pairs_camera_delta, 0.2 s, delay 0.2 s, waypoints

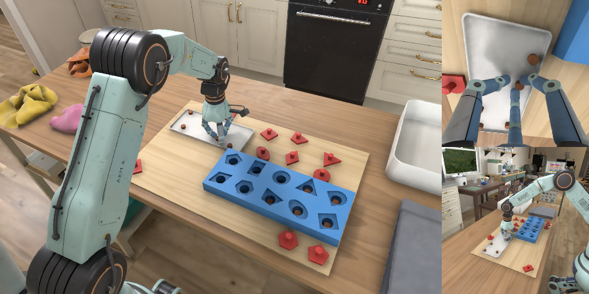R -4 -38 1013, 8 69 72, -76 51 -41, 19, tips 0 -18 146, 15 8 146, -15 8 146. Base. Camera 1526, -8 -70 -71

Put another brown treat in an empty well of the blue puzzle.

position x=+37 y=+6 z=-66 rotation rx=+0.2 ry=+4.2 rz=+3.6 grip=-1 thumb thumb_x=+0 thumb_y=+0 thumb_z=+0 index index_x=-1 index_y=+0 index_z=+0 middle middle_x=+1 middle_y=+0 middle_z=+0 | base forward=+0 left=+0 turn_left=+0.0
